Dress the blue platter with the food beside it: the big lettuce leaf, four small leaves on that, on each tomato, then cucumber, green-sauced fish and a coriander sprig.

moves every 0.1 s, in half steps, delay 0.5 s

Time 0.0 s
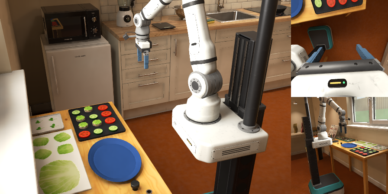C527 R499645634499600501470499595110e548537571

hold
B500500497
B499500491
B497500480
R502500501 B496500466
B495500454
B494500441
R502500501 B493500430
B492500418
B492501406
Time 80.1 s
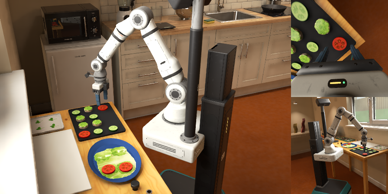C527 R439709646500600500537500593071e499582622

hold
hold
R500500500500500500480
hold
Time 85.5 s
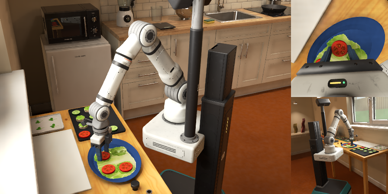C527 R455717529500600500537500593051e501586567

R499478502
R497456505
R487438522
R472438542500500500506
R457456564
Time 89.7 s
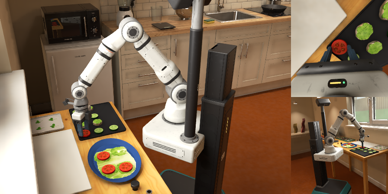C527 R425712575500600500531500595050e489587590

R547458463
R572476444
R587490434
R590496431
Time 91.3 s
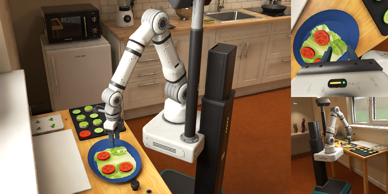C527 R470709540499600501531500595050e514578576

hold
hold
R497478501
R492458507
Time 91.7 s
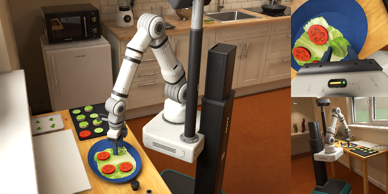C527 R471716539500600500531500595050e510580573

R472448529
R448458550500500500518
R429474565
R424490572
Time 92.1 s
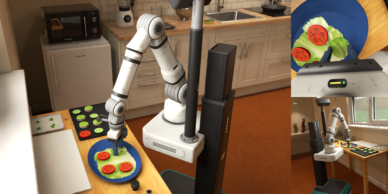C527 R471716539500600500531500595050e511580574

R423498574
R421500574
R421502574500500500500
R422502575
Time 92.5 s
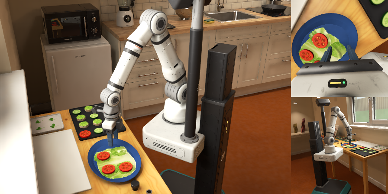C527 R462707548499600500531500595055e512577581

R423502574
R428502569
R441508556
R454514542
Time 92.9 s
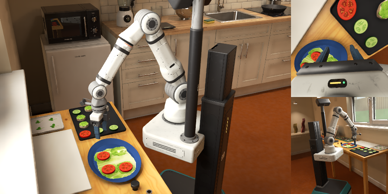C527 R445707563500600500531501595068e504579587

R474516525
R488516510
R497510501
R500504500
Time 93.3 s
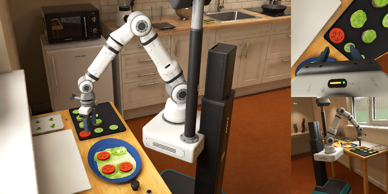C527 R431707578500600499531501595068e495583592

hold
hold
R500508500
R500516500
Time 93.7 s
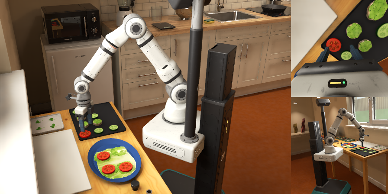C527 R427710581500600500531500595068e492585593

R500524500501500498500
R500526500
R500520500
R500512500
hold
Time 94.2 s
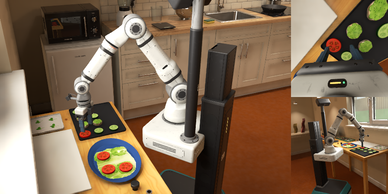C527 R427712581499600500531500595068e491585593

hold
R504504506
R505504513
R506504519
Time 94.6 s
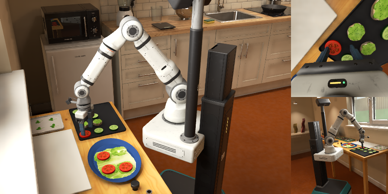C527 R427716581500600500531500595068e488587593

R506502519
R507500513
R504494506
R502488501
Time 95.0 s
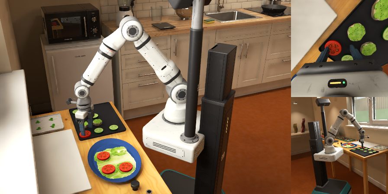C527 R428716581500600500530500595068e488587593

R498482495
R494482481
R490484471
R492492476
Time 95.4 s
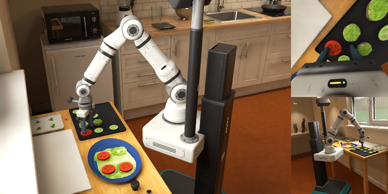C527 R429716584500600500531500595068e489586595

hold
hold
hold
R500516496500494500500
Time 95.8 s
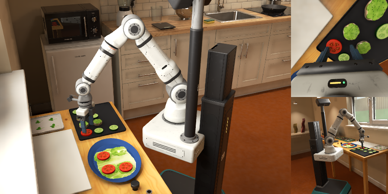C527 R428713582500600500531500595068e490586593

R499532493500488500500
R499532493500488500500
R499518497
R500506500
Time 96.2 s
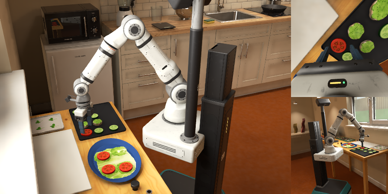C527 R427712580500600500531500595068e490586593

hold
hold
R502500501500500500483
hold
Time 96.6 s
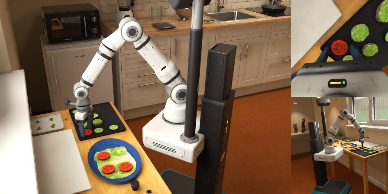C527 R427717579500600500524500597068e487588591

R500500500
hold
hold
hold
R500492500
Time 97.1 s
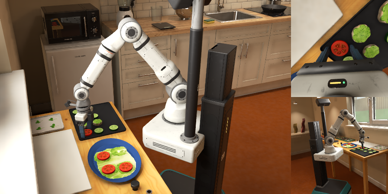C527 R427718579500600500524500597068e487588591

R500476500
R500466500
R500464500
R500472500
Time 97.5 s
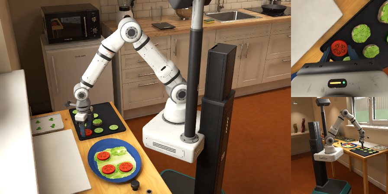C527 R427718579500600500524500597052e487588591

R500478500
R500486500
hold
hold
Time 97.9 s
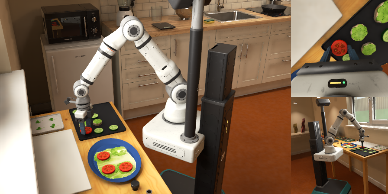C527 R427712579500600500524500597052e490586592

hold
R517490484
R537480467
R560474447
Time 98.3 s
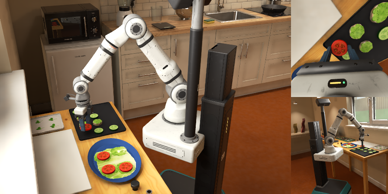C527 R427709579500600500524500597052e492585593

R574478436
R580486428
R583492427
R581496426
R581498426
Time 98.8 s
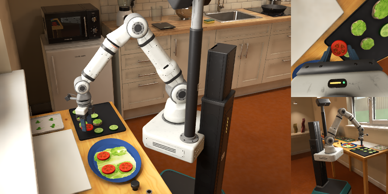C527 R432706574500600500524500597052e498582590

R581500426
R582506429
R571522437
R557540448
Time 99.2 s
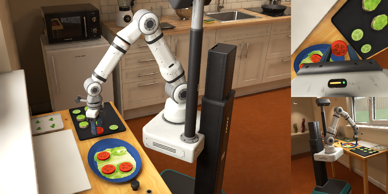C527 R448704560500600501524499597052e508577586

R537552467
R517552484
R504540496
R500524500
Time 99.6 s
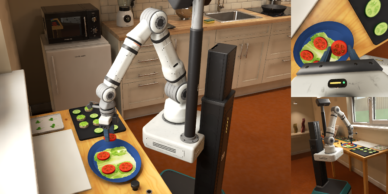C527 R465705545500600501524500597052e515576580

hold
hold
R500500500
hold
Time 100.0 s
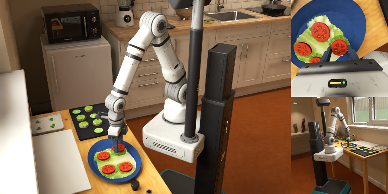C527 R472715539500600500524499597052e511580573

R500500500500500500513
hold
hold
hold
hold
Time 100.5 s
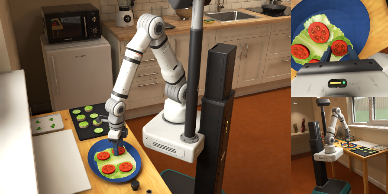C527 R472717539500600500524500597052e510580573

hold
R500480500
R497458505
R488440521500508500500
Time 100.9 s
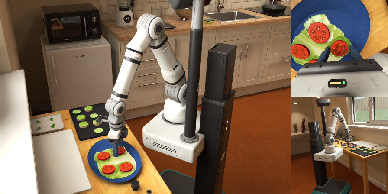C527 R471717539500600500524500597065e510580573

R473438540500516500497
R458456562500522500500
R448478577500522500500
R443494583502522501500
R443498583502520501500
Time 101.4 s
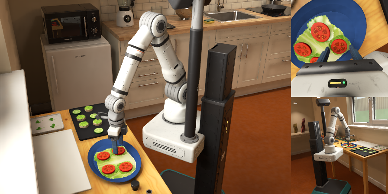C527 R471709540500600500526500597065e514577577

R445500584502520501500
R444502586502522501500
R446504582502522501500
R447504576502522501500
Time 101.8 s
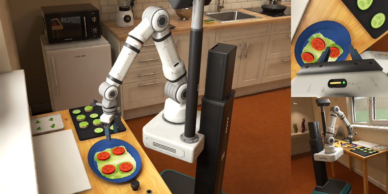C527 R461703555500600499541500591062e515575586

R455512563502520501500
R468518547500520500500
R483520525500516500500
R493518510502510501500
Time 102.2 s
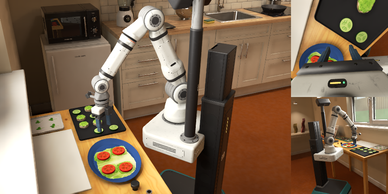C527 R449703572500600500554500584062e509576592

R499510502
hold
hold
R500500500
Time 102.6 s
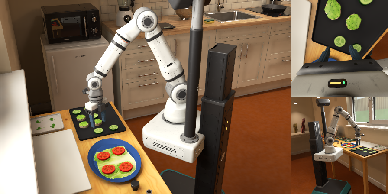C527 R442706582501600499565500576062e503578595

R500504500
R499518502
R499532502
R499540502
R502540501
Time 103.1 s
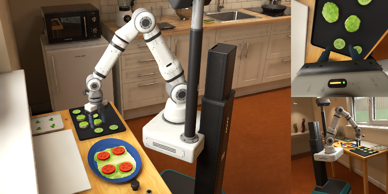C527 R442708583500600500566500575062e502579595

R502530501
R500518500
hold
hold
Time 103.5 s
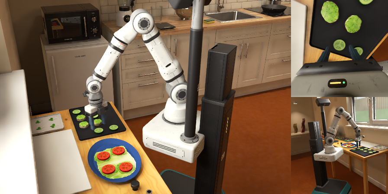C527 R442712583500600500566500575062e498581594

R500500500500502500479
hold
hold
hold
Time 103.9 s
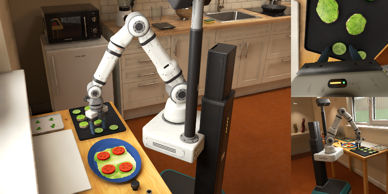C527 R442718583500600500566500575062e495583594

hold
hold
R500498500
R500484500
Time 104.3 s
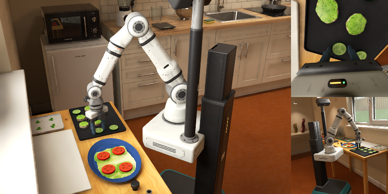C527 R442718583500600500567500574045e495583594

R500470500
R500464500
R500468500
R500476500
R500482500
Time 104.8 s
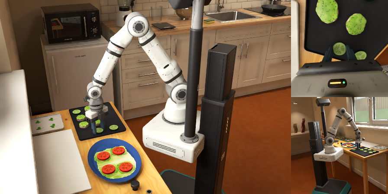C527 R442717583500600500567500574042e496582594

R500490500
hold
hold
hold
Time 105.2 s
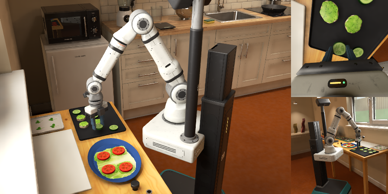C527 R442710583500600500567500574042e500580595

R512490481
R523480458
R538474432
R545476418
R550482409
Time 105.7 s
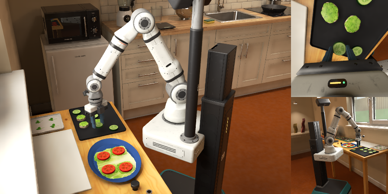C527 R442709583500600500567500574042e501579595

R552490405
R553496403
R553500403
R554500404
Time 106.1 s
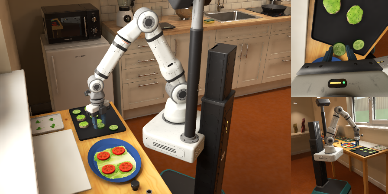C527 R449705571500600501567500574042e508577591

R553500406
R552500405
R551500402
R551500402
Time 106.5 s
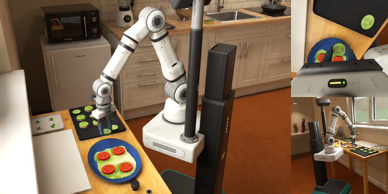C527 R458703553500600501567499574042e513576584

R552504405499500502500
R548518412
R540532424
R525544450
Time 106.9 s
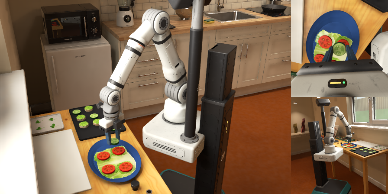C527 R469703534500600501567499574042e517577576

R512546475
R504538493
R500524500
hold
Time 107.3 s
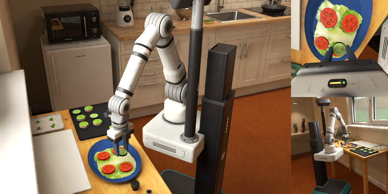C527 R480705515499600501567500574042e518580565

hold
hold
R500500500
R500500500500500500518
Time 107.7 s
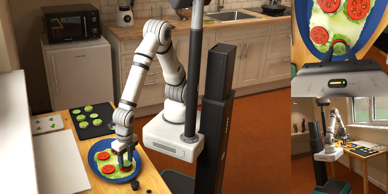C527 R482714510500600500567500574042e516584559

hold
hold
hold
hold
hold
